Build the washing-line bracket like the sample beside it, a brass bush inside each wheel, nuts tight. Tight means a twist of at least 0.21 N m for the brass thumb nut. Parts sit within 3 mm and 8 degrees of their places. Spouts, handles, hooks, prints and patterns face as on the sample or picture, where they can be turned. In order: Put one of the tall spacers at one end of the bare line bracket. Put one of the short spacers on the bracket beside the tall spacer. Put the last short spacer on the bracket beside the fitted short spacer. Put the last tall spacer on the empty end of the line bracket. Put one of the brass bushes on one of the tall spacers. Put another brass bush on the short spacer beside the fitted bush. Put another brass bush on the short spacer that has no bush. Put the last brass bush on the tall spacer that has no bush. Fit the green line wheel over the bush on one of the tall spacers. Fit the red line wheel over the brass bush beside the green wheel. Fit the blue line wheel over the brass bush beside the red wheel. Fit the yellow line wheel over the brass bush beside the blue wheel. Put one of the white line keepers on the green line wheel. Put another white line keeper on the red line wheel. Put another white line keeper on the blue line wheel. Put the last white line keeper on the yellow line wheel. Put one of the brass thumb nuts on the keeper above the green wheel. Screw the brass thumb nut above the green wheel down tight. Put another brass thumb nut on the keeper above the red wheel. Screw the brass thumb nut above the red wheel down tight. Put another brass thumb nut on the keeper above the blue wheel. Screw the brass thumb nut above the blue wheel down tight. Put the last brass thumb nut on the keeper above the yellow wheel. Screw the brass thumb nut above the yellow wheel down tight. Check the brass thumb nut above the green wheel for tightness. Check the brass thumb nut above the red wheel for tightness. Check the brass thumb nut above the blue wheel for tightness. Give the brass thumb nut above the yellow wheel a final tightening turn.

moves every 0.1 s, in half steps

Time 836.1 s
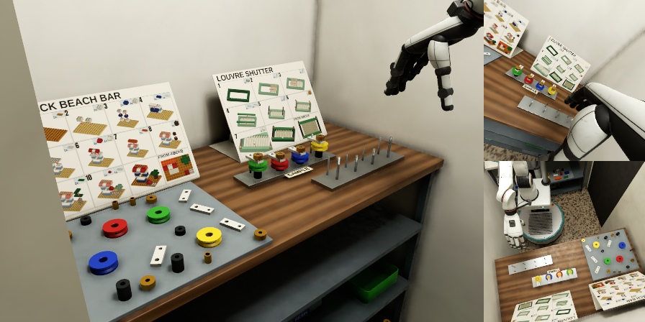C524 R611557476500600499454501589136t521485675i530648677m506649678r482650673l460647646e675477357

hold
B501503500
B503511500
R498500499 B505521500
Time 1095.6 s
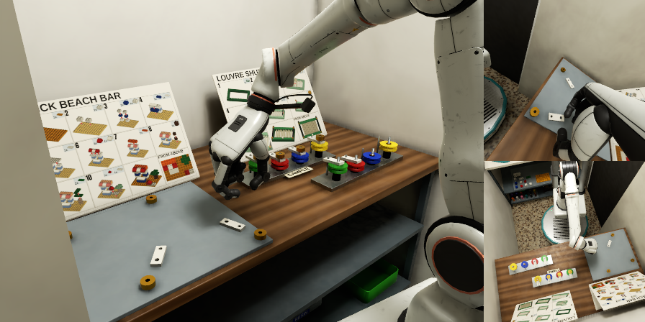C524 R505605439510599507419512442014t524541655i525592656m509561606r486557594l470556585e572493377

R475524476498464499500
R478526480499466502500
R482532481499468502500
R486540483500472500500
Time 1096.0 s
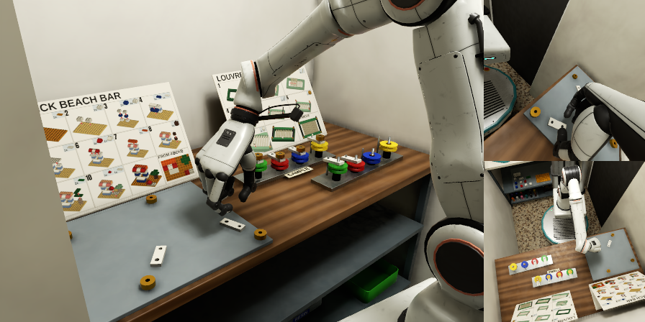C524 R500612435508599509437512423014t524541655i525592656m509561606r486557594l470556585e566496382

R488544486500480500500
R494540493
R499528497499498502500
R503514499
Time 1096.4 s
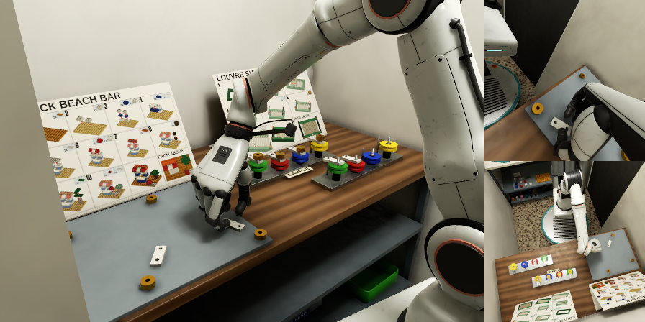C524 R498620433507599510442512419014t524541655i525592656m509562606r486557594l470556585e562498386

hold
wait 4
R503498499
hold
hold
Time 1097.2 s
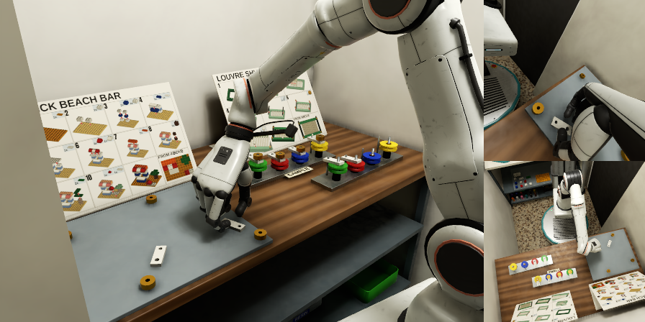C524 R499620433507599510442512419014t524541655i525592656m509562606r486557594l470556585e562498386

R501504498
R500508500500502500500
R500512500
R500512500
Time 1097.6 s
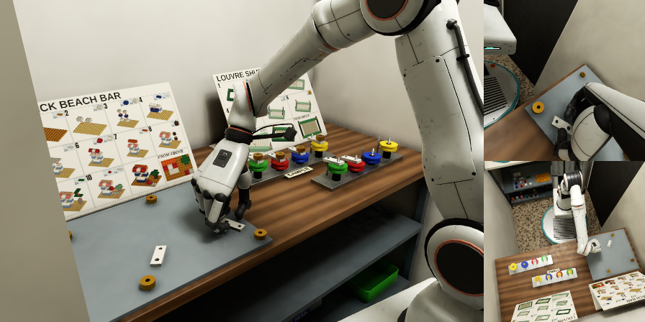C524 R498622434507599509441512420014t524541655i525592656m509562606r486557594l470556585e561499387

R500510500
R503506499
hold
hold
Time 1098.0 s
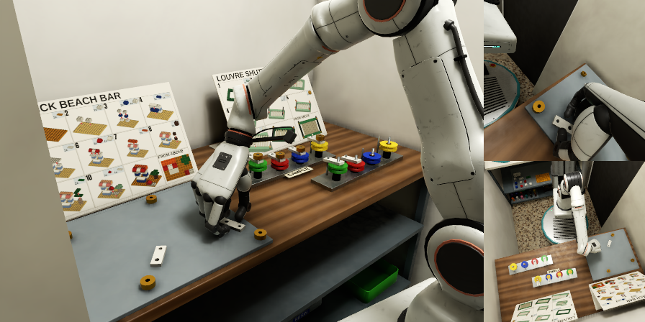C524 R498623434507599509441512420014t524541655i525592656m509561606r486557594l470556585e561499388

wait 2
Rt500503500i500498501
Rt500505500i500496501
hold
R502500501t500503500i500495500
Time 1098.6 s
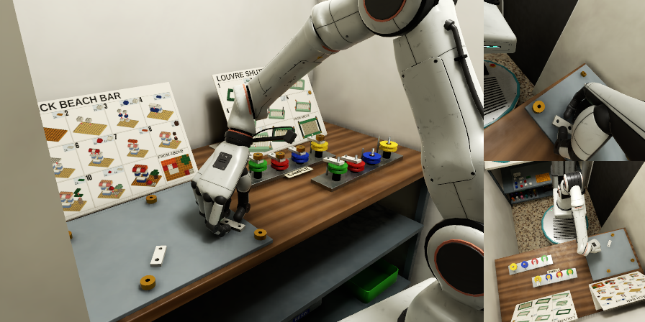C524 R498623433507599509441512420008t524546655i525589657m509561605r486557594l470556585e561499387

Rt500502500i501495500
Rt500502500i501495500
Rt500503500i501495500
Rt500499499i500499499
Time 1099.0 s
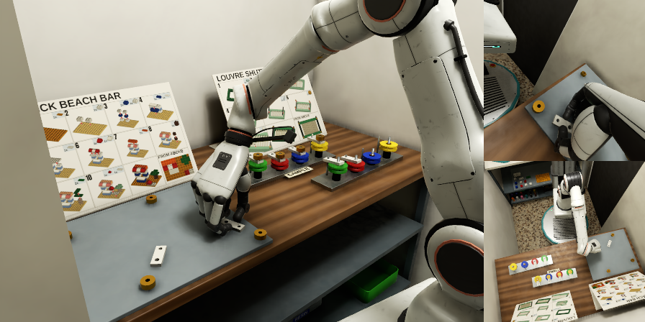C524 R498623434507599509441512420004t524547655i526585657m509561605r486557594l470556585e561499388

Rt500502498i500497498m500500498r500500498l501500498
Rm500500496r500500496l501500496
Rt500504499i500496499m500500495r500500496
Rt501505499m500500495r500500496l501501496
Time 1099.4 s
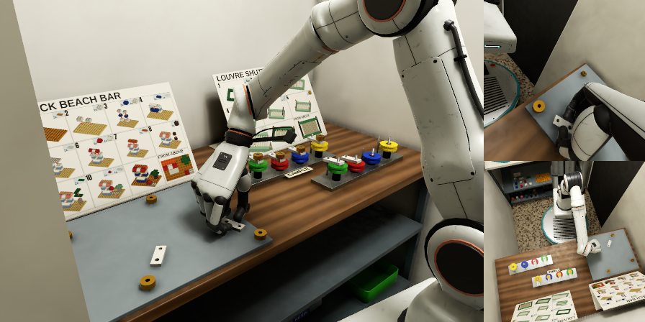C524 R498623434507599509441512420005t524547655i525584657m509561601r486557590l470556581e561499388

Rt501505498i501495498m500500495r500500496l501501496
Rt501506498i501494498m500500496r500501496
Rt501507497i501493497m500500496r500501496l500501497
R503498499m500500496r500501496l500501497
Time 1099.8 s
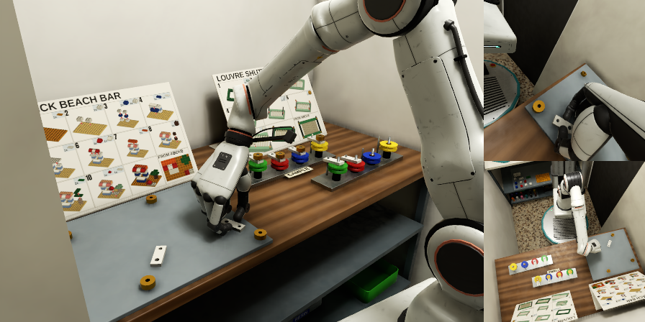C524 R498623434507599509441512420005t524547655i525584657m509562595r486557585l470557577e561499388

R503486499m500500496r500501496l500501497
R503472499m500501496l500501497
R507448503r499502497
R513434510500504500500m500502498l500501498
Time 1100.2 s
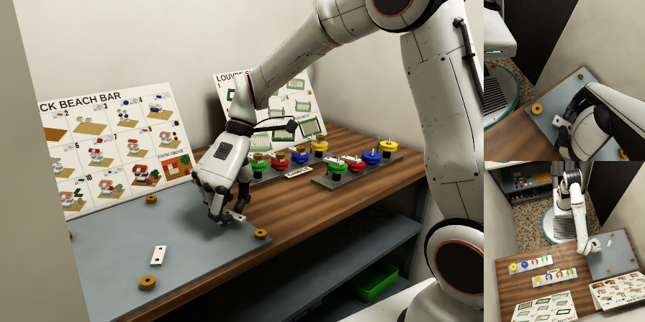C524 R499615434507599510441512420005t524547655i525584657m509563591r486559581l469559573e563498385

R518438514500516500500
R523454518498530499500m500501499r500502499
R526466520498536499500
R529470523500536500500
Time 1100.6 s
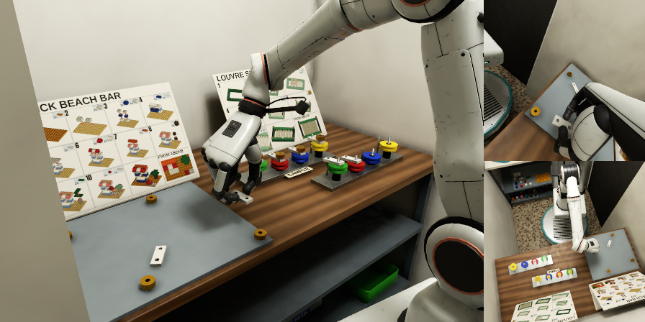C524 R504606438509599507425511435006t524547655i525584657m509564590r486561580l469559572e569494381

R533474525500536500500
R536476527500536500500
R536482528502536501500
R536484528503534499500
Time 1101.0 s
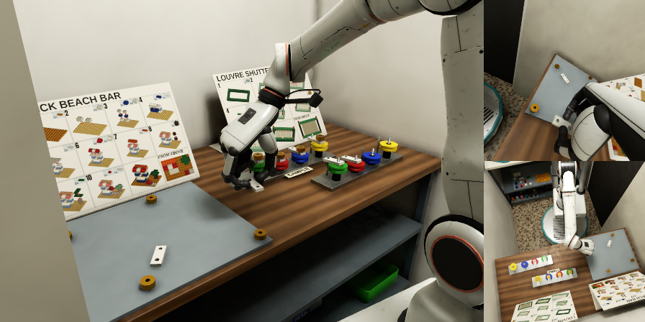C524 R511601445510599505410511458006t524547655i525584657m509564590r486561580l469559572e574492376

R536486528501534498500
R536490528500534500500
R537492529502534501500
R537492529502536501500
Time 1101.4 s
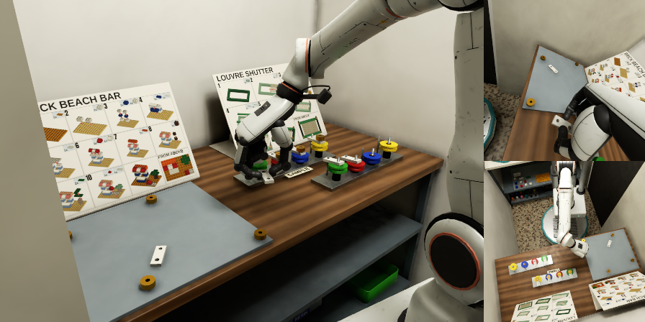C524 R519599451511599501402511484006t524547655i525584657m509564590r486561580l469559572e578491373

R537494529503536499500
R537496529503534499500
R537496529500534500500
R537498529500536500500
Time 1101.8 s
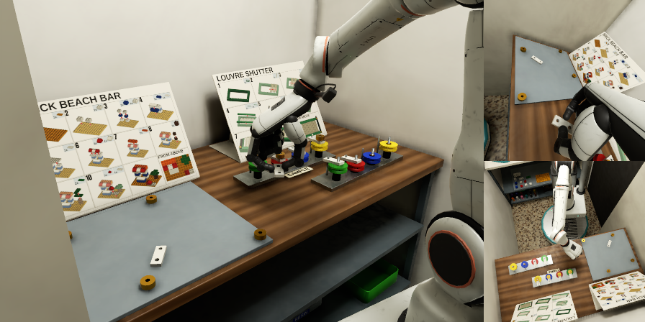C524 R527599458511599497401511511006t524547655i525584657m509564590r486561580l469559572e581490370

R537498531503536499500
R537498529503534499500
R537498529503534499500
R537498529503534499500
